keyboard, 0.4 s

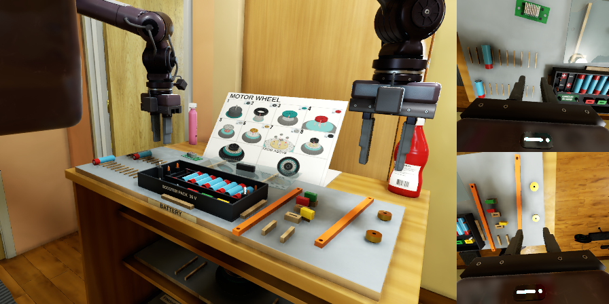R 249 123 437, 0 100 0, 81 0 -59, 40. L -178 177 771, 0 100 0, 80 0 -59, 31. Base. Camera 280, 1 26 96, 100 -3 0

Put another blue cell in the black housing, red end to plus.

L> a61 f6 w68
